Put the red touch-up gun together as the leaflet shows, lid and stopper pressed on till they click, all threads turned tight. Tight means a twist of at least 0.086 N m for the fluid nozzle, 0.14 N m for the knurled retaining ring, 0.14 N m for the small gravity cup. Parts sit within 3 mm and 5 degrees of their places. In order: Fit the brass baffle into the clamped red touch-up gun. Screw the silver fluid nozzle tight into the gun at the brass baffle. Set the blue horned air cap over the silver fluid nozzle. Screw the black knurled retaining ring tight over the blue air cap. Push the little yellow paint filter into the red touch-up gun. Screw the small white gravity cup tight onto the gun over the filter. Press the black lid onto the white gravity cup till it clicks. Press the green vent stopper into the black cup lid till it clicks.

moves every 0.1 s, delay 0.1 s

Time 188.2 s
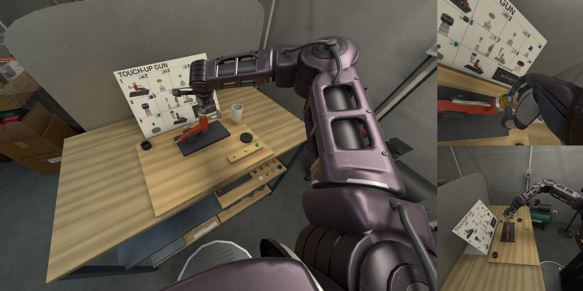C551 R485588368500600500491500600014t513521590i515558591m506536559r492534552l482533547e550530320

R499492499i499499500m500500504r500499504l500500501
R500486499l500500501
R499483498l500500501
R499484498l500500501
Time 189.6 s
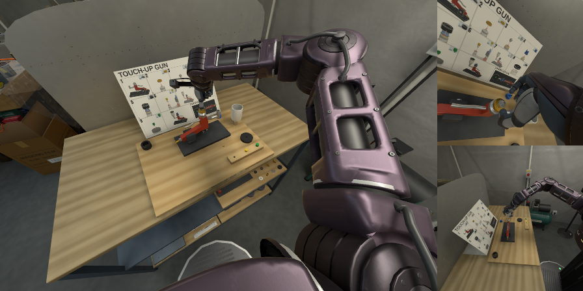C551 R485582368500600500491500600043t514506603i515577605m504546591r492533555l482533550e550527319

Ri505512500m501543515
Rt498492498
Rt499497499m501510500
hold
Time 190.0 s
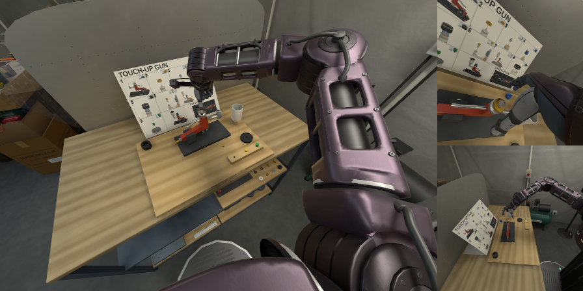C551 R485582368500600500491500600081t513490603i520589604m505589606r492533555l482533550e550527319

R501499501t500511501i500494501m500493499
R504499510500499500500t500517502i500488501m500488500
R509501521500498500500t500515501i500487501m500488500
R515504535500497500500t500512500i500489500m500488500e500508503
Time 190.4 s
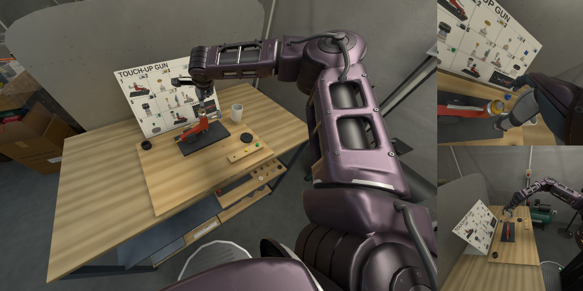C551 R487582373500600500489500599062t513504605i520578606m505579605r492533555l482533550e551529320

R519509544500496500500t500511500i500490500m500488500
R520515547500496500500t500506500i500490500m500488500
R519525545501496500500t500505500i500497500m500495500
R516534539501496500500i500495500m500496500
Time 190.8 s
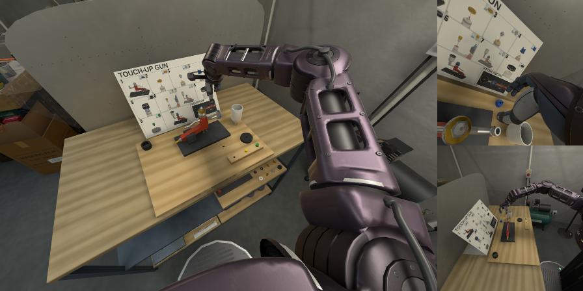C551 R495588391500600499484501599041t513513605i520567606m505566605r492533555l482533550e548536322

R514541533501496500500t500507499i500496499m500496499
R512545528501496500500t501522495i499488498m500489497r500501498l501500499
R510545524501496500500t500510498i500494499m500495499r500501500l501500500
R507539516t500494501i501502501m500503501r500500501
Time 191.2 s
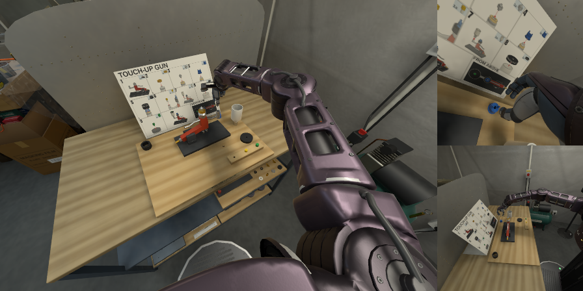C551 R500605403500600499478501598017t513528602i519558604m505558603r492534554l482533549e541551324

R503529508i501506501m500506502l500500501
R501515502
hold
hold
